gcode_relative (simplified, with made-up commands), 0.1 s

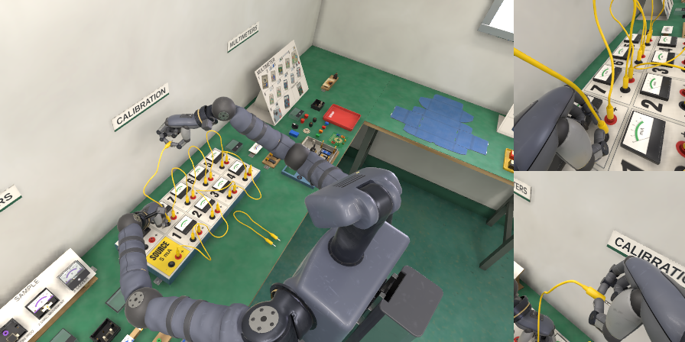R 682 -8 381, 13 43 -89, 85 43 32, 0, tips 18 36 106, 19 56 107, 6 45 62, -10 43 56, -22 42 51. L 651 58 67, -25 -43 -87, -82 57 -4, 0, tips 16 -35 107, 19 -56 107, 7 -45 63, -10 -43 56, -22 -41 51. Base. Camera -19 473 1178, 40 -55 -73, -75 -66 9

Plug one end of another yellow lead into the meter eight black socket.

T2 G91 G1 X0.0 Y0.0 Z0.0 A0.0 B0.0 C0.0 S0.0
